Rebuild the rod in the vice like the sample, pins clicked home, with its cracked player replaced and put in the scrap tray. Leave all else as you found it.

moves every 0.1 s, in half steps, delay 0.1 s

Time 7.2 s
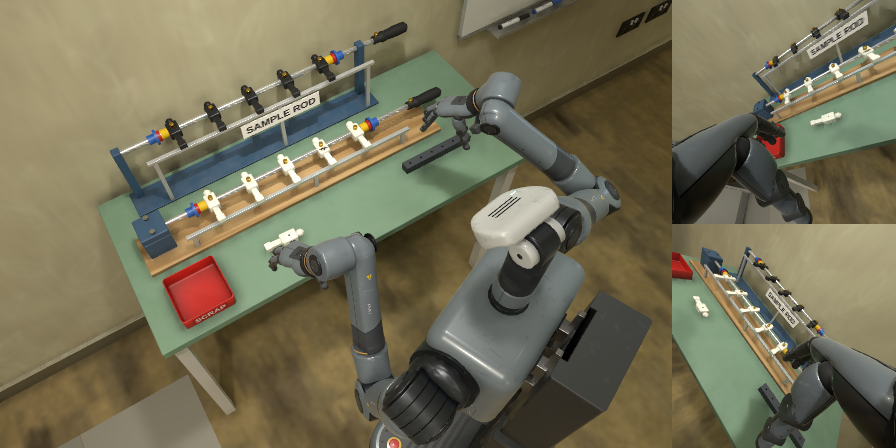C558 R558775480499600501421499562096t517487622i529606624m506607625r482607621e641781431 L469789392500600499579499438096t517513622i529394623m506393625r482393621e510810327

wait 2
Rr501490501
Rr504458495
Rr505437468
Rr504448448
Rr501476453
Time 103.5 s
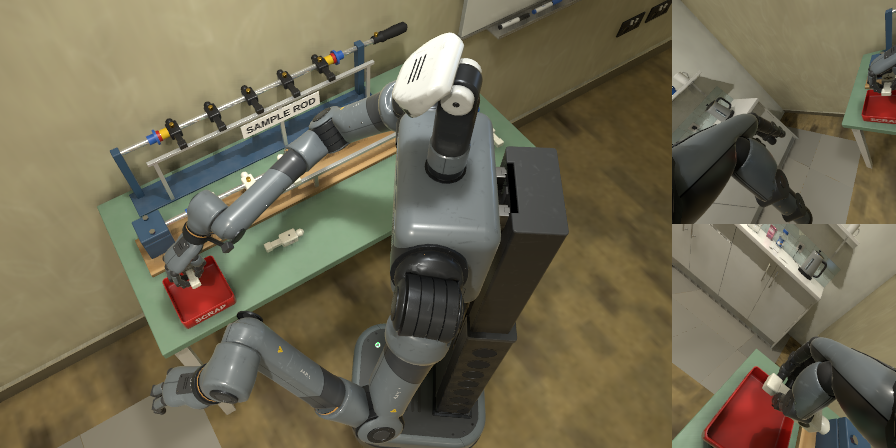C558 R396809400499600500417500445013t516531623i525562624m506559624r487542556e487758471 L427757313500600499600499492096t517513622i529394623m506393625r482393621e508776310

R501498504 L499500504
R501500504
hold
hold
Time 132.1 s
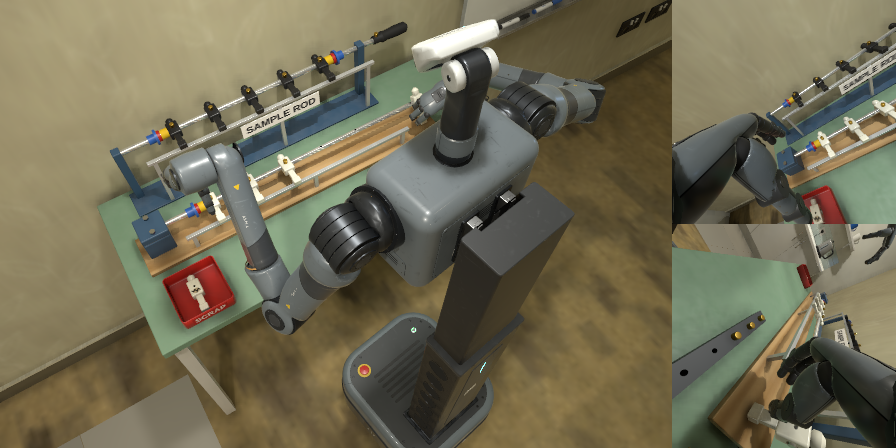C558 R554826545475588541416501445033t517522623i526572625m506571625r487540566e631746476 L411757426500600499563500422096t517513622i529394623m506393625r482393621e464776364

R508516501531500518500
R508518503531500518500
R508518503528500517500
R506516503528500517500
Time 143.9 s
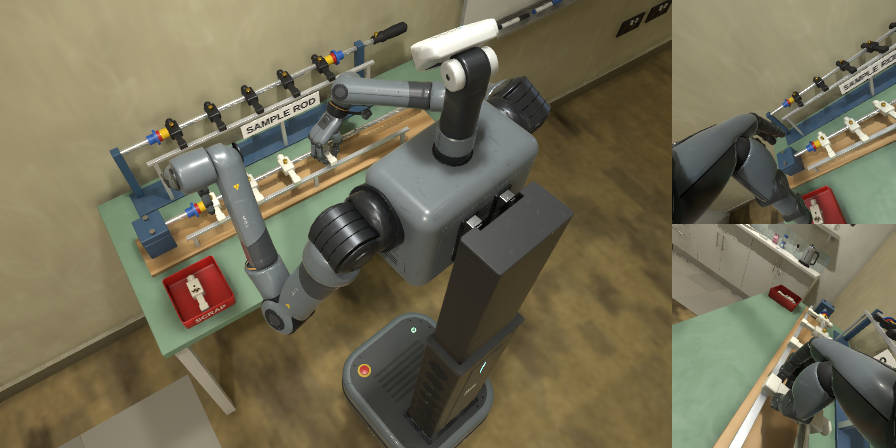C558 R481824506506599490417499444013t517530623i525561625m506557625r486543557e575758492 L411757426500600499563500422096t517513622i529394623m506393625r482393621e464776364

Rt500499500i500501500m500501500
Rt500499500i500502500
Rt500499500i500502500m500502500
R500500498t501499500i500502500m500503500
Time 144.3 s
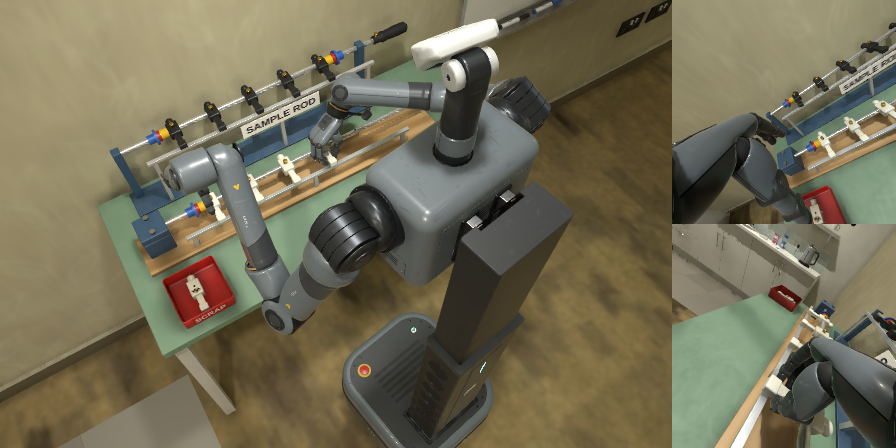C558 R481824505506599489417499444017t516527624i525562625m506558625r486543557e575758492 L411757426500600499563500422096t517513622i529394623m506393625r482393621e464776364

Rt501496500i501505500m500507500r500499501
Rt501495500i501506500m500510500r500499505
Rt500497500r500497507
Rt500501500m500504500r500498507
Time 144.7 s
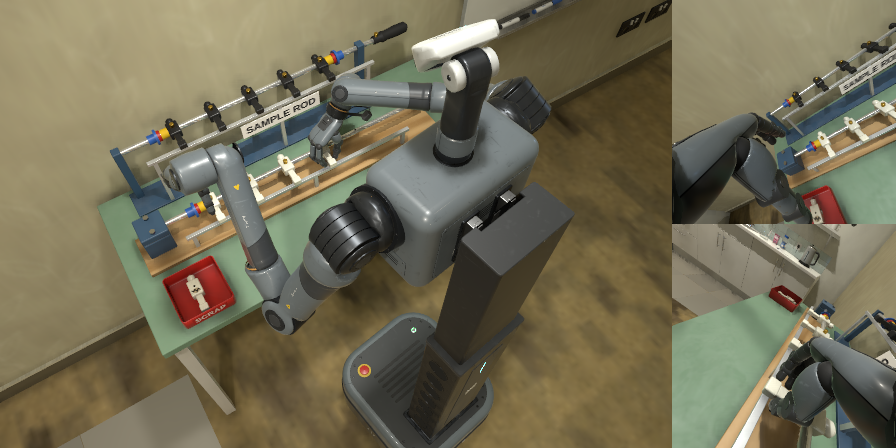C558 R481824505506599489417499444026t517523624i525567625m506565625r487542558e575758491 L411757426500600499563500422096t517513622i529394623m506393625r482393621e464776364

R500492500r500499505
R504474501r500500503
R515462506t500499500i500502500m500503500
R538470511r500500501e542486513
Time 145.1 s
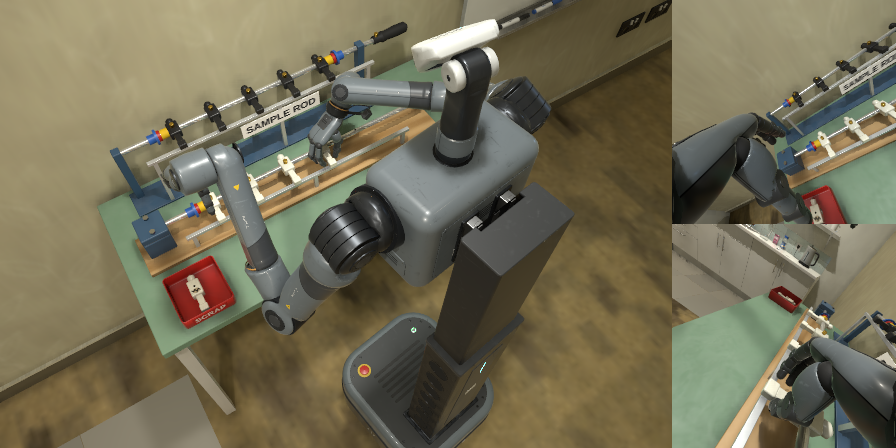C558 R481822505506599490417499444029t517524624i526569625m506569625r487540566e576758492 L411757426500600499563500422096t517513622i529394623m506393625r482393621e464776364

R565486518500500500500i500502500m500502500
R588500527502500502500
R599508532
R605510533502500502500
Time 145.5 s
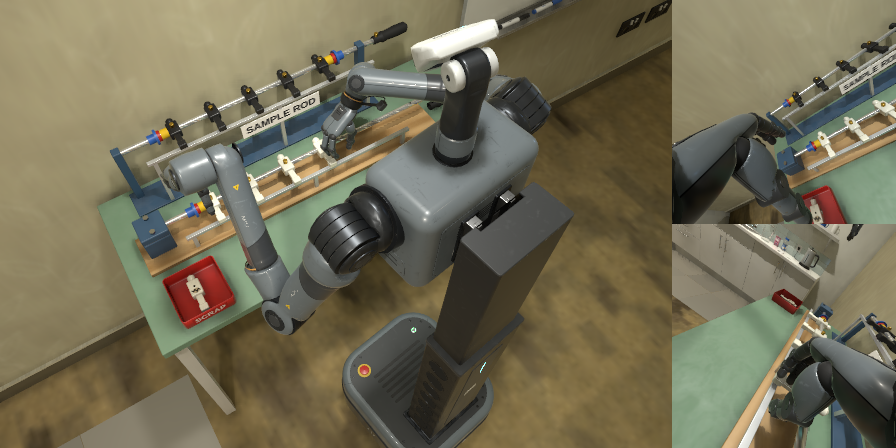C558 R493818509505599491417499444032t517523624i526571625m506572625r487540566e589756494 L411757426500600499563500422096t517513622i529394623m506393625r482393621e464776364

R603510533
R603510533502500500500
R605510533502500500500
R603510531502500502500
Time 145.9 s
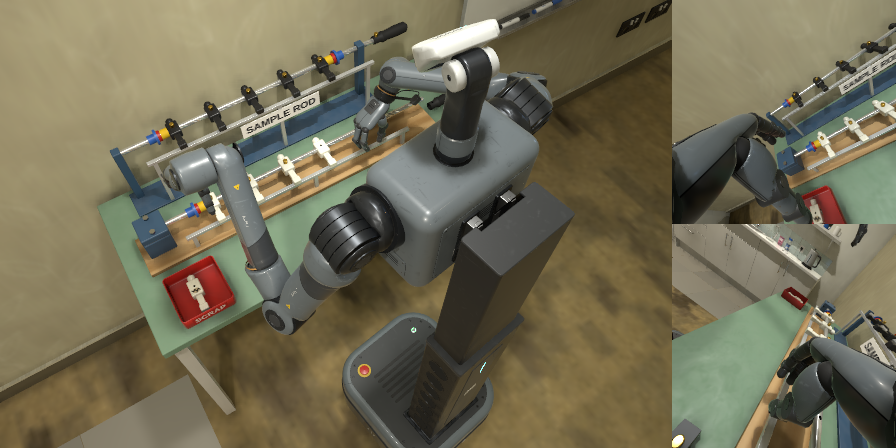C558 R516820516504600493417499444033t517523624i526571625m506572625r487540566e606752491 L411757426500600499563500422096t517513622i529394623m506393625r482393621e464776364

R605510533
R605510533502500500500
R605510533502500502500
R605512533
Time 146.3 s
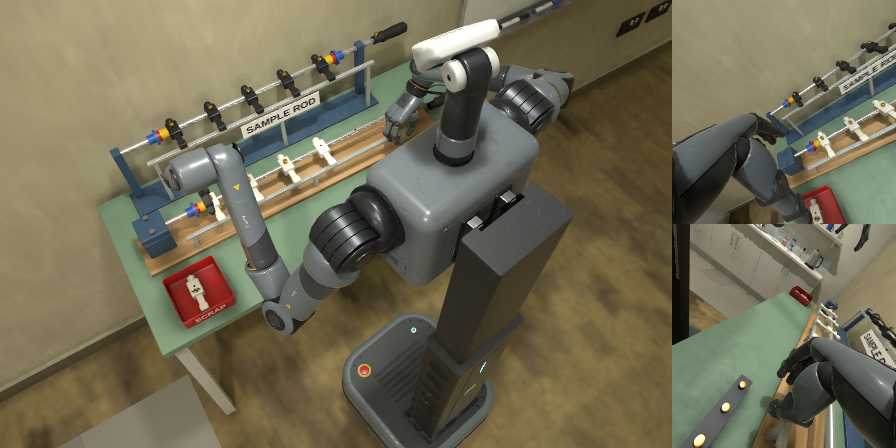C558 R538822523503600495417499444033t517523624i526571625m506572625r487540566e619747487 L411757426500600499563500422096t517513622i529394623m506393625r482393621e464776364

R605510533502502500500e537472489
R605510533502502500500e533472490
R605510533502500502500
R605512533502500502500
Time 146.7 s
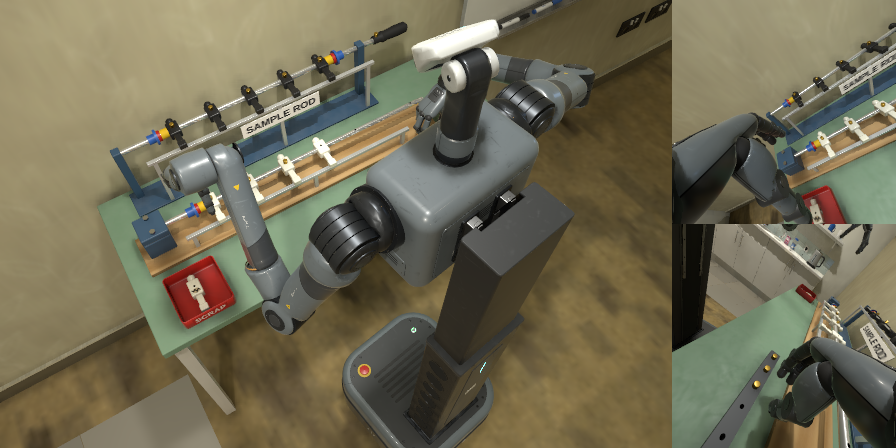C558 R561825530501600496417499445033t517523624i526571625m506572625r487540566e627742484 L411757426500600499563500422096t517513622i529394623m506393625r482393621e464776364

R603510533
R605510533502500500500
R603510531504500499500
R603510529504500499500
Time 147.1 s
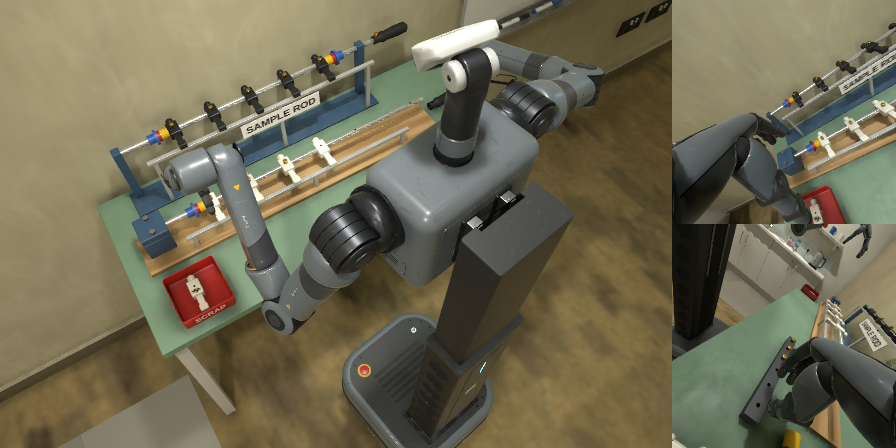C558 R584827538500600498417499445033t517523624i526571625m506572625r487540566e630740482 L411757426500600499563500422096t517513622i529394623m506393625r482393621e464776364

R592508528
R574506523502500500500
R546504516
R521502505500500500500
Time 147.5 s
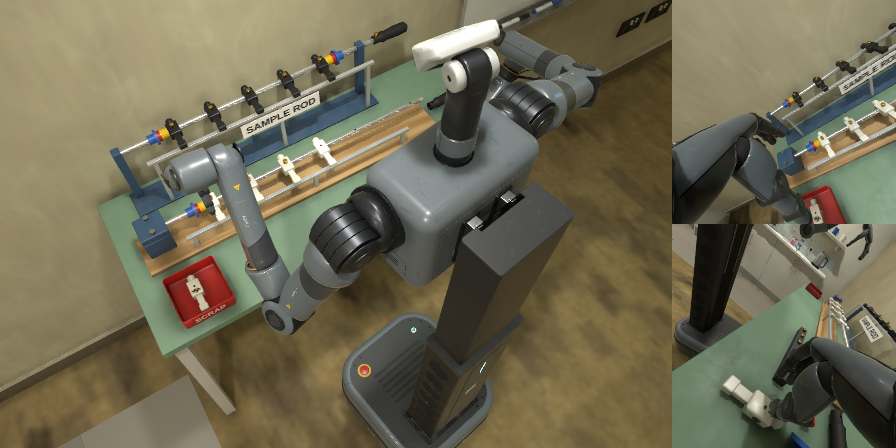C558 R603829544499600500417499445033t517523624i526571625m506572625r487540566e629740483 L411757426500600499563500422096t517513622i529394623m506393625r482393621e464776364

R504500501
hold
hold
hold
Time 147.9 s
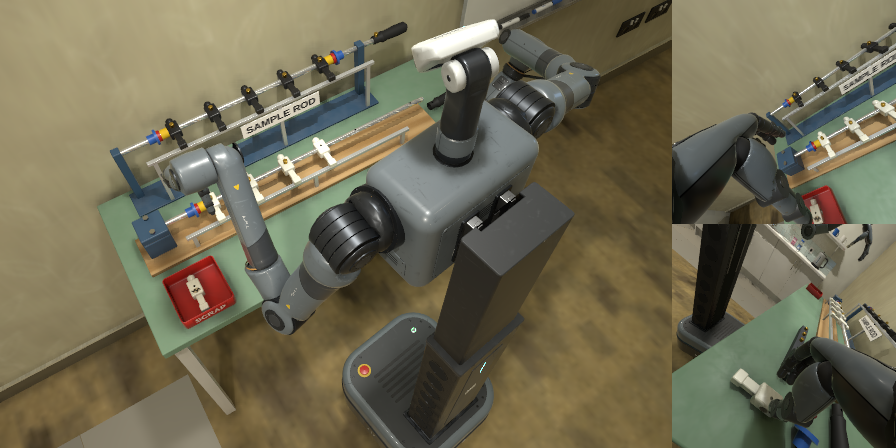C558 R606829544499600500417499445033t517523624i526571625m506572625r487540566e628741484 L411757426500600499563500422096t517513622i529394623m506393625r482393621e464776364

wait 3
R500500500
R500500502
hold
hold
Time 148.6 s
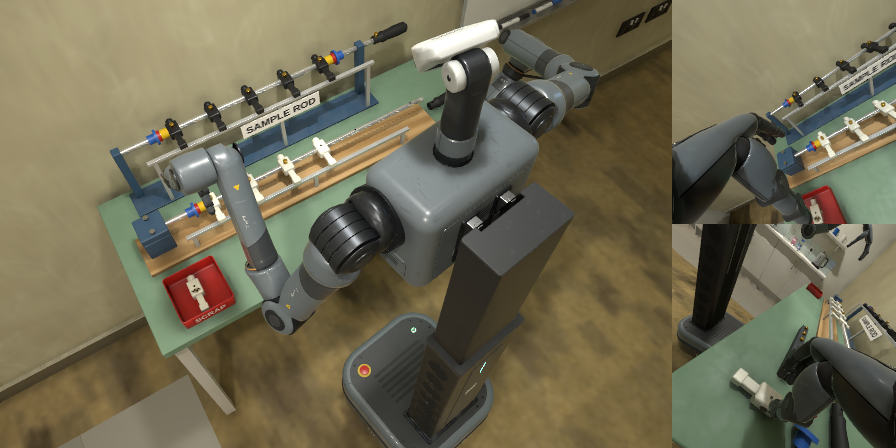C558 R606829545499600500417499445033t517523624i526571625m506572625r487540566e628741484 L411757426500600499563500422096t517513622i529394623m506393625r482393621e464776364

R506516481
R513532462500502500500e520498479
R518544455
R519548457502502500500
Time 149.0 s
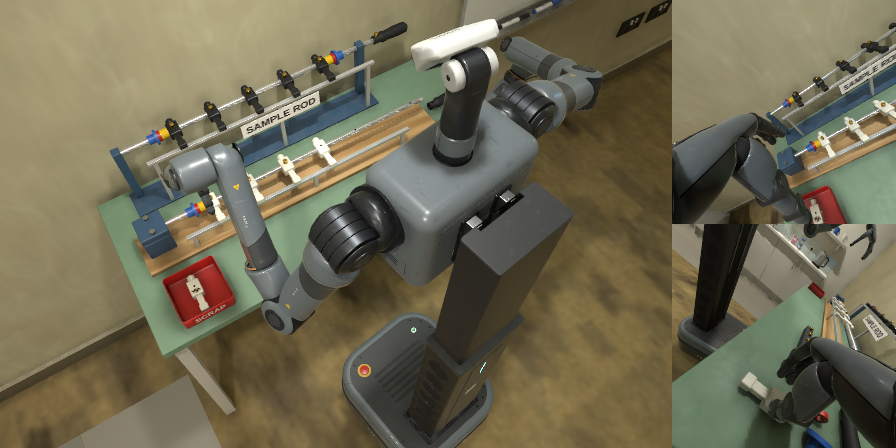C558 R608833540499600500416499446033t517523624i526571625m506572625r487540566e630741482 L411757426500600499563500422096t517513622i529394623m506393625r482393621e464776364

R510548470
R503538490
R498524498
R500508500
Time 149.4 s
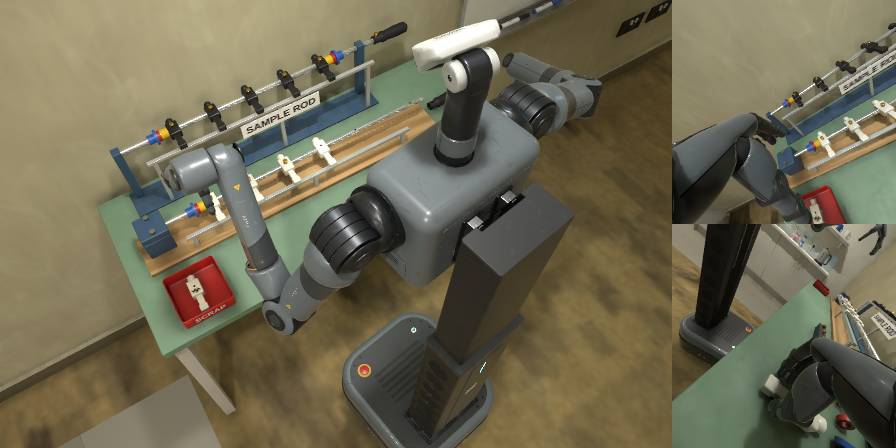C558 R610843535499600501416499446033t517523624i526571625m506572625r487540566e630745479 L411757426500600499563500422096t517513622i529394623m506393625r482393621e464776364

hold
hold
hold
hold
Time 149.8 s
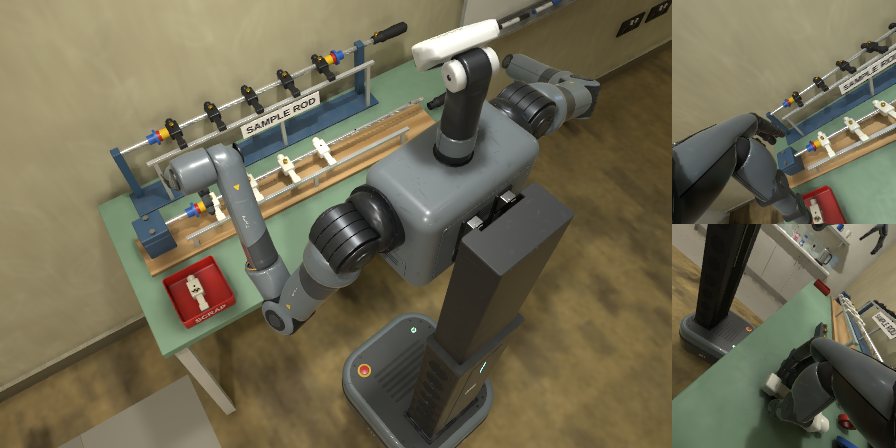C558 R610843535499600501416500446033t517523624i526571625m506572625r487540566e629746479 L411757426500600499563500422096t517513622i529394623m506393625r482393621e464776364

R500502500t500506500i500495500m500495500
R500504500
Ri500495500m500495500
Rt500504500i500495500m500495500
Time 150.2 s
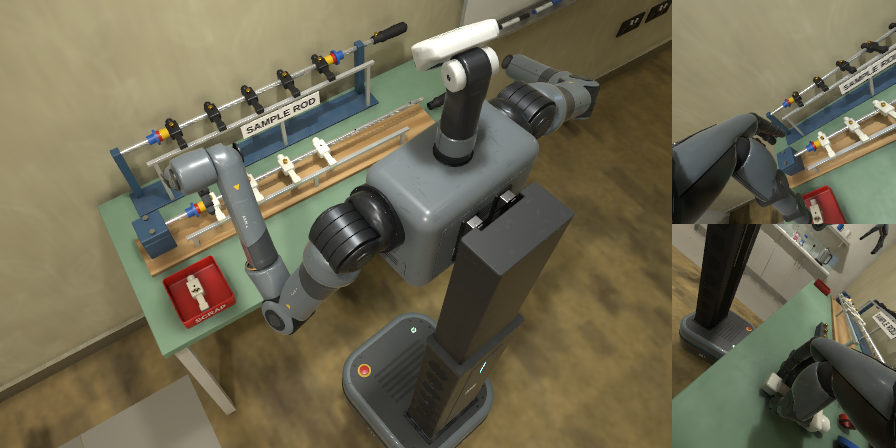C558 R610844535499600501416499446024t517527624i525567625m506567625r487540566e629746479 L411757426500600499563500422096t517513622i529394623m506393625r482393621e464776364

Rt500504500i500495500m500495500
Rt500504500i499495500m500495500
Rt500499500i500499500m500494500
Rm500494500
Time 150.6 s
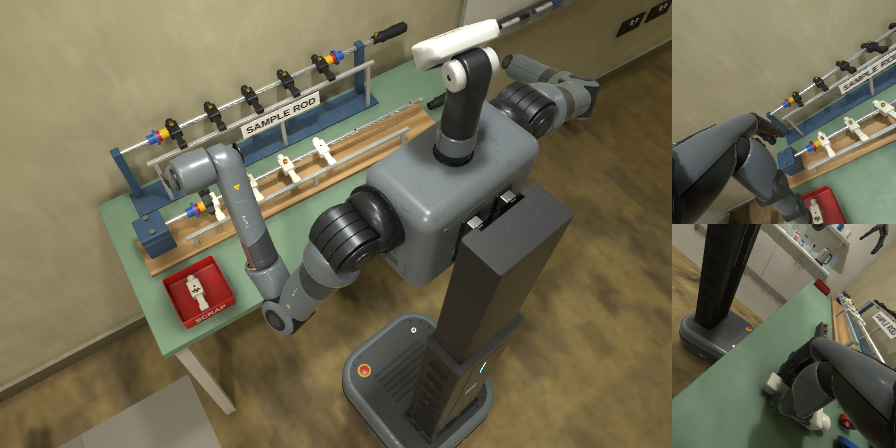C558 R610844535499600501416500446017t517529624i525564625m506562625r487540566e629746479 L411757426500600499563500422096t517513622i529394623m506393625r482393621e464776364

Rt500503499i500497499m500499499
Rt501517495i499491497m500496497r500500499
Rt503529490i499486496m500491495r500500497
Rt504534486i499483494m500486493
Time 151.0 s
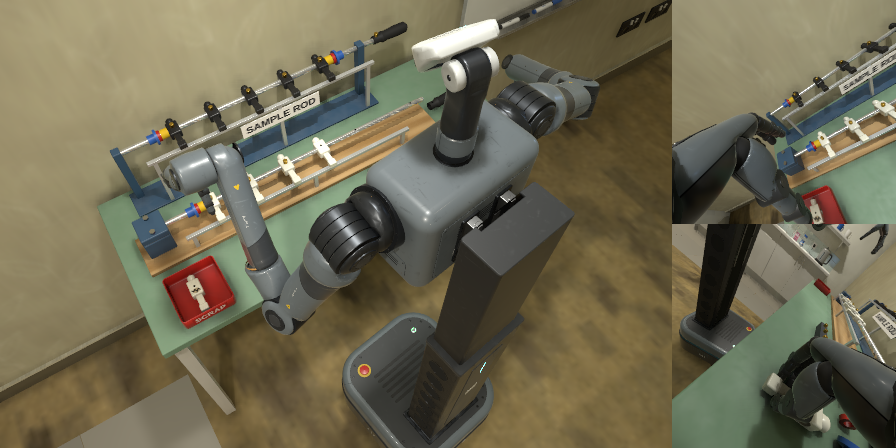C558 R610844535499600501416500446015t516530623i525562625m506560624r487540566e629746479 L411757426500600499563500422096t517513622i529394623m506393625r482393621e464776364

Rr500500497
Rr500500497
Ri499482493r500500497
Rt505531487m500485493r500500497
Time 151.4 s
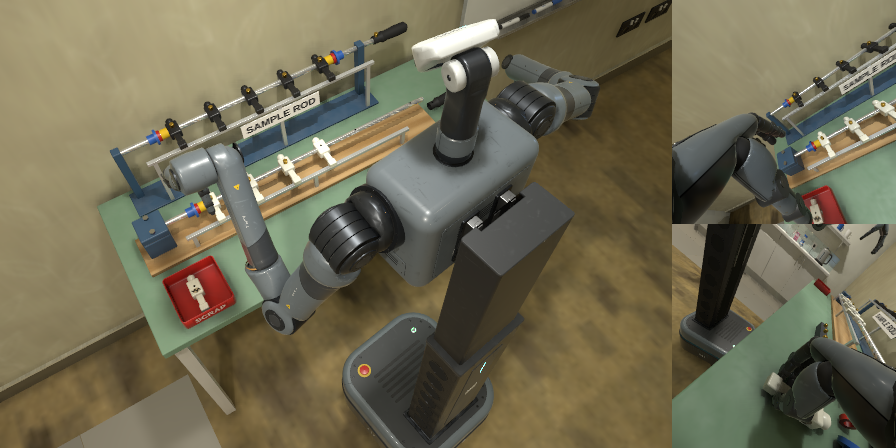C558 R610844535499600501416500446013t516532623i525563625m506560624r487540562e629746479 L411757426500600499563500422096t517513622i529394623m506393625r482393621e464776364

R500496500
R498476500r500501497
R496454502
R489440507
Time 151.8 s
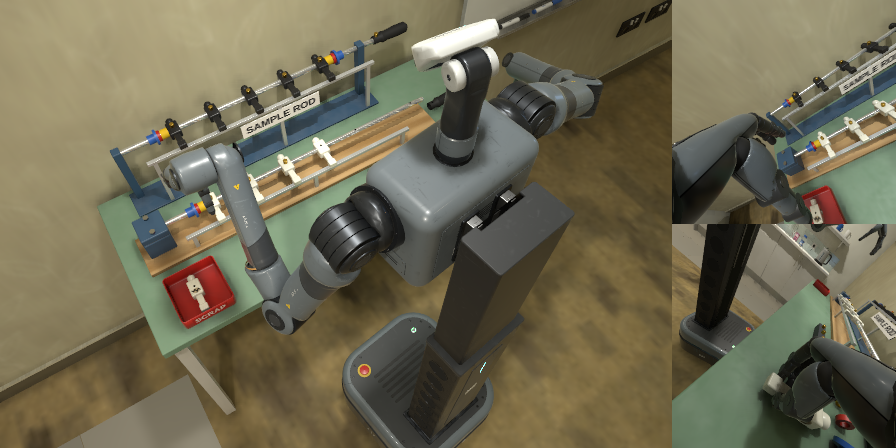C558 R609840535499600501416500446013t516532623i525562625m506560624r487541559e630745479 L411757426500600499563500422096t517513622i529394623m506393625r482393621e464776364

R477438513r500501499
R453454528498500500500
R433474541496500501500
R416486551496498501500e447516545
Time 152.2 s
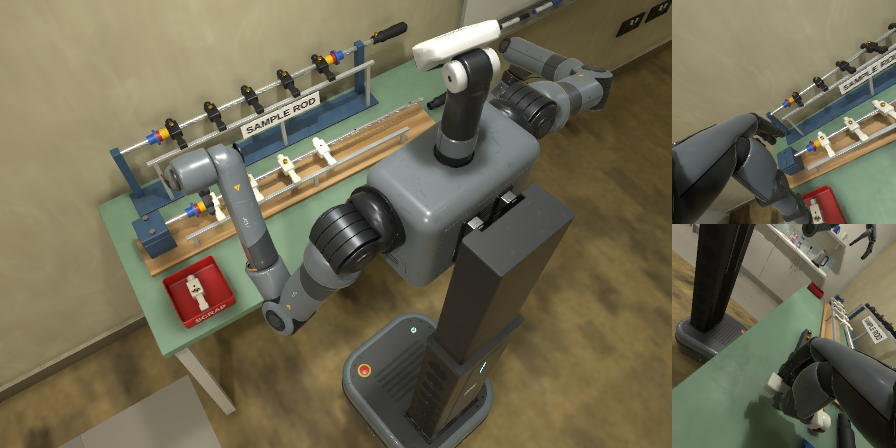C558 R603829539499600500416500446013t516532623i525562625m506560624r487542557e634739479 L411757426500600499563500422096t517513622i529394623m506393625r482393621e464776364

R410490556496498499500e434518551
R408488556e428520550
R410488552498498500500e419516547
R411488548498498500500e415512545
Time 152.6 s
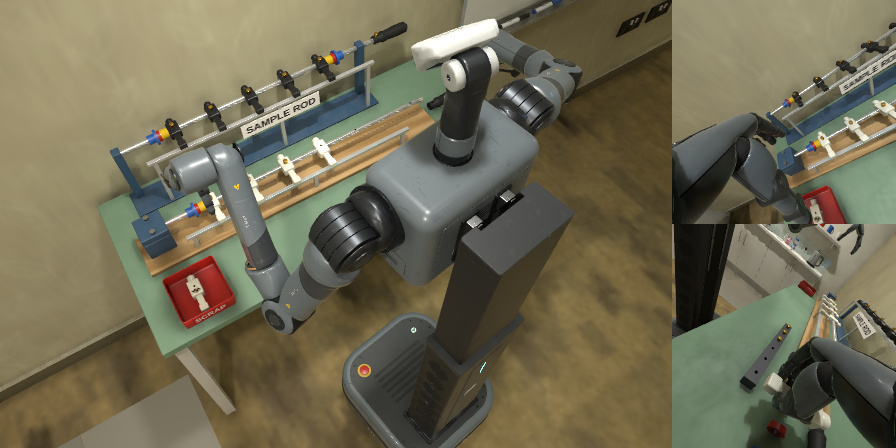C558 R583827551500600497416498445013t516532623i525562625m506560624r487542557e620743489 L411757426500600499563500422096t517513622i529394623m506393625r482393621e464776364

R416490539498500498500
R432492517
R451496498500500500500t506531487r500501499
R477500491
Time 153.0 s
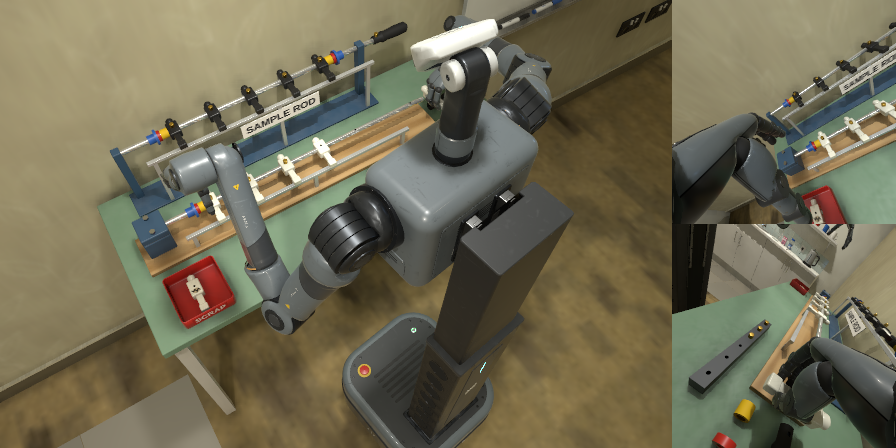C558 R567825557500600495417497445013t516532623i525562625m506560624r487542557e605745497 L411757426500600499563500422096t517513622i529394623m506393625r482393621e464776364

hold
hold
hold
hold
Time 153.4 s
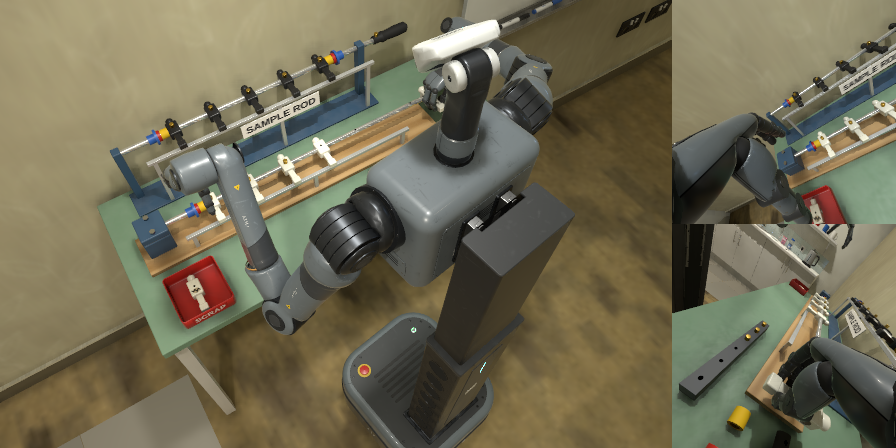C558 R565825556500600495417497445013t517531623i525562625m506560624r486543556e605745496 L411757426500600499563500422096t517513622i529394623m506393625r482393621e464776364

hold
hold
hold
R496500497500502500500
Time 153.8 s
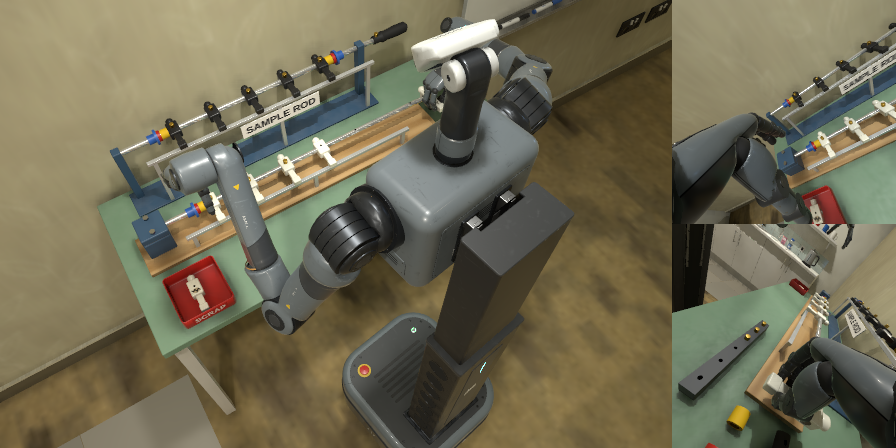C558 R565825556500600495417497445013t517531623i525562625m506560624r486543556e605745496 L411757426500600499563500422096t517513622i529394623m506393625r482393621e464776364

R491500495500504500500
R489500495500504500500
R491500495500504500500
R491500493
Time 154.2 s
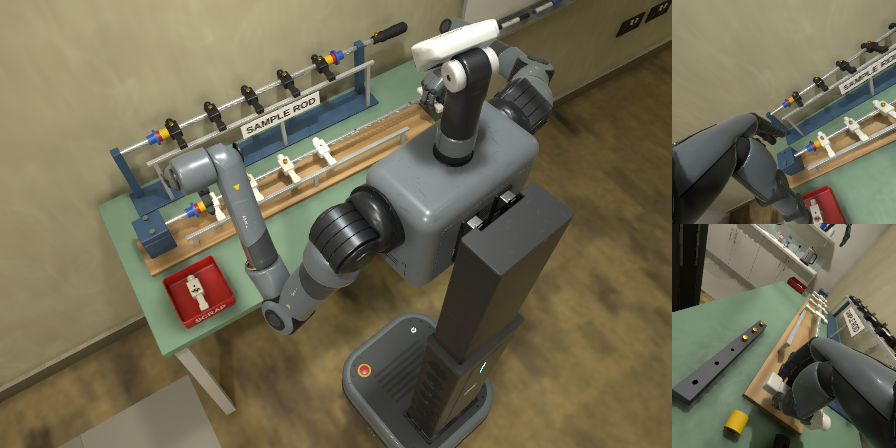C558 R564825555500600495415497447013t517531623i525562625m506560624r486543556e606746496 L411757426500600499563500422096t517513622i529394623m506393625r482393621e464776364

R489500493
R487500494
R487498494
R485498494t503532486m500489494 L498500498
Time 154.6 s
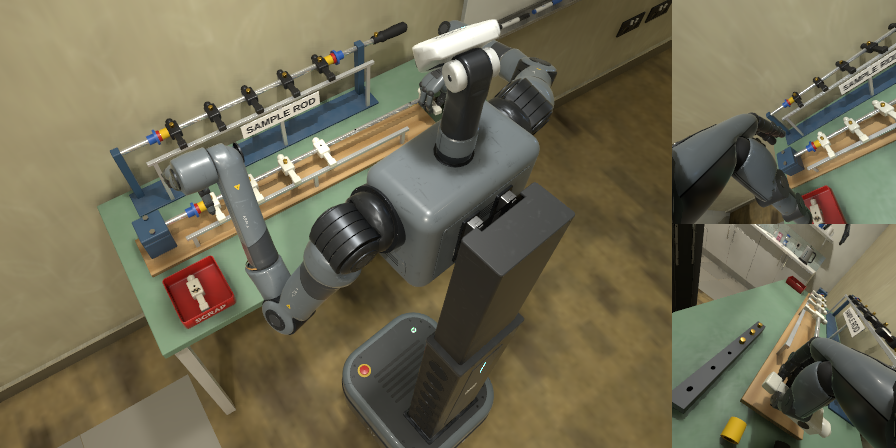C558 R562825554500600495415497448013t518531624i525562625m506558624r486543556e607746495 L411757426500600499563500422096t517513622i529394623m506393625r482393621e464776364

R487500494
R487500496
R489500495
R489500495
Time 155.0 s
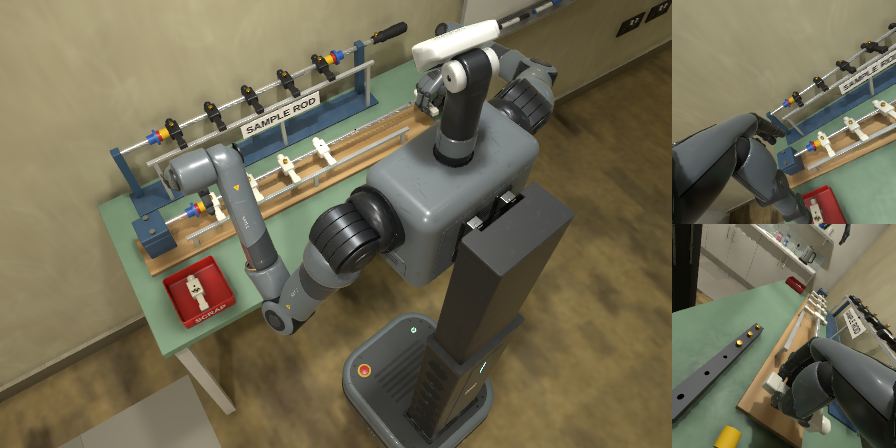C558 R559825552500600495415497448013t518531624i525562625m506559624r486543556e608746494 L411757426500600499563500422096t517513622i529394623m506393625r482393621e464776364

R504500503
hold
hold
hold
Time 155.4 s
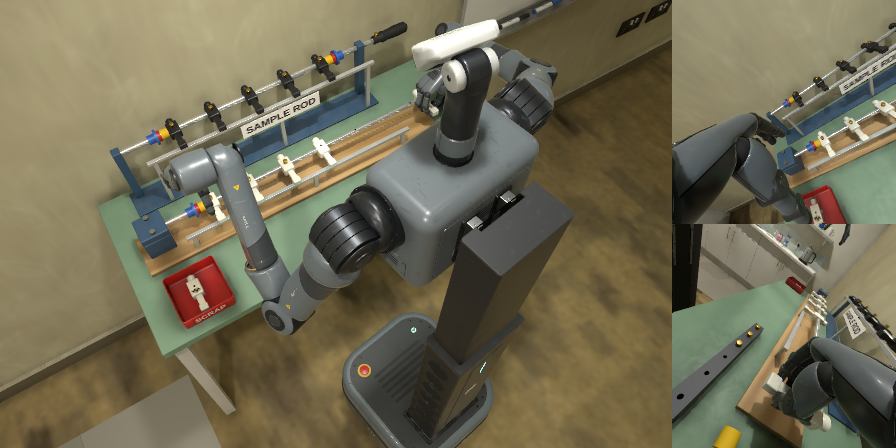C558 R560825553500600495415497448013t517532623i525562625m506559624r486543556e608747494 L411757426500600499563500422096t517513622i529394623m506393625r482393621e464776364

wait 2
R498500500
R496500499500498500500
R494500497
R491500495
R489500493
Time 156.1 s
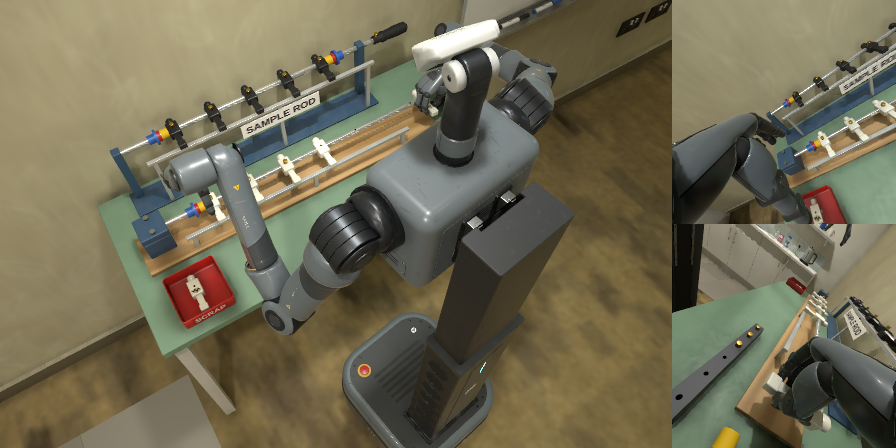C558 R559825552500600495415497447013t517531623i525562625m506559624r486543556e608747494 L411757426500600499563500422096t517513622i529394623m506393625r482393621e464776364

R489500493
R489500493
R491500493
hold
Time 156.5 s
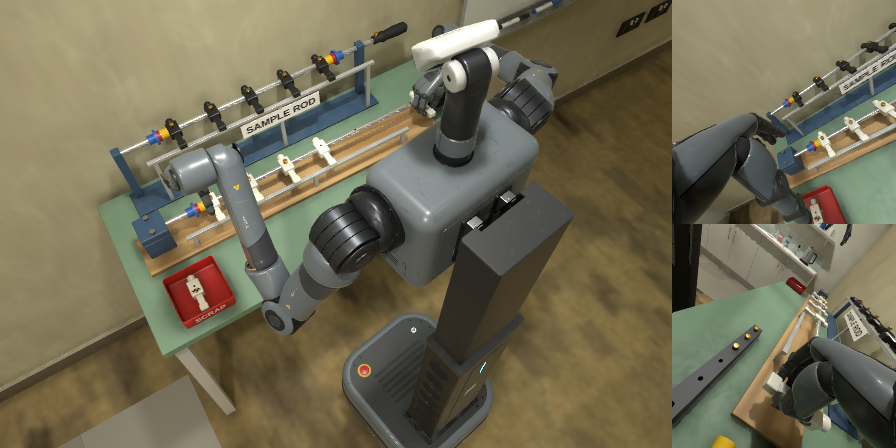C558 R557825551500600495415497447013t517531623i525562625m506559624r486543556e608747494 L411757426500600499563500422096t517513622i529394623m506393625r482393621e464776364

R498498500
hold
hold
R480500486
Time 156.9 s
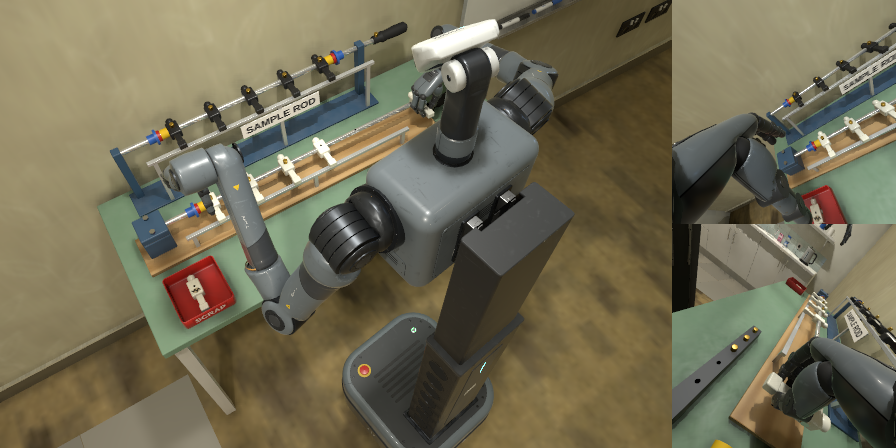C558 R556825550500600495415497447013t517532623i525562625m506559624r486543556e608747494 L411757426500600499563500422096t517513622i529394623m506393625r482393621e464776364

R458500473
R441500465
R434498460
R430498459
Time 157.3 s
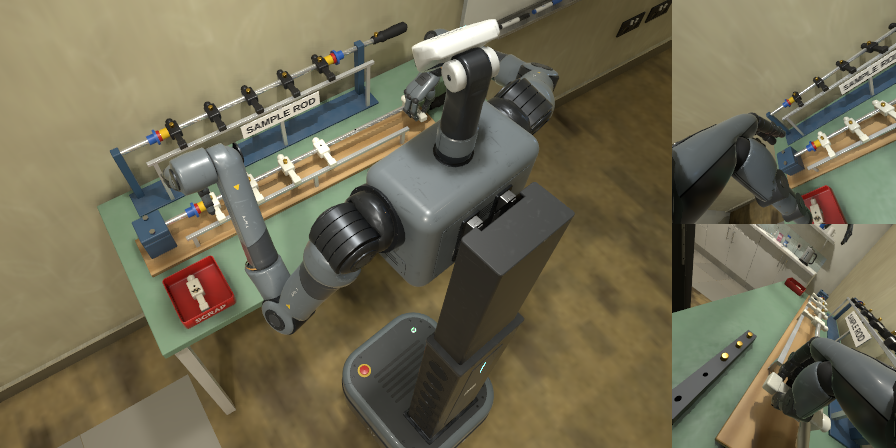C558 R548825546500600495415497447013t517532623i525562625m506559624r486543556e609749493 L411757426500600499563500422096t517513622i529394623m506393625r482393621e464776364

R432498458
R430500457
R430500459e484508502
R430498457
